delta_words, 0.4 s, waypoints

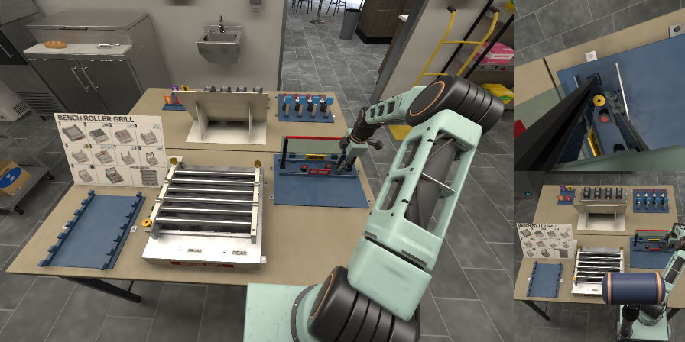R 377 681 613, 0 99 14, -5 14 -99, 25. Base. Head 3 50. Camera 716, 0 76 65, 100 0 0

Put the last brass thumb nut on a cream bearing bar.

R up 148 tipaway 0 close 10 B500500500
